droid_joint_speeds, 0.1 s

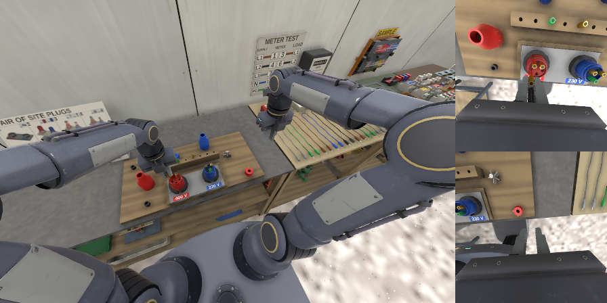R joints 11 1 8 101 -21 78 1, 370 -313 249, 0 0 -100, 0 -100 0, 17. L joints -38 23 -16 106 -14 61 31, 401 93 167, 0 0 -100, 1 -100 0, 11. Torso joints 531. Base. Camera 43 -26 678, 58 -21 -78, -34 -94 0

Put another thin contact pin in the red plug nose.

[0.00, 0.00, 0.00, 0.00, 0.00, 0.00, 0.00, 0.85, 0.02, 0.05, 0.00, 0.05, 0.00, -0.11, 0.00, 1.00, 0.000, 0.000, 0.000, 0.00]
